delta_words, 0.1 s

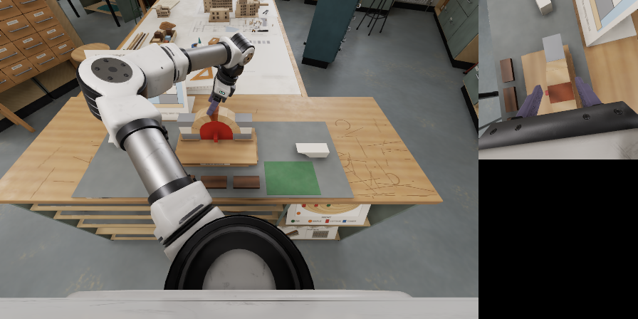R -107 441 557, -49 87 -1, 0 1 100, 64. Base. Head 0 55. Camera 633, 0 82 57, 100 0 0

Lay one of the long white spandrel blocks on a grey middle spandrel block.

R left 46 up 6 near 2 ccw 1 tipright 1 open 4 B500500500
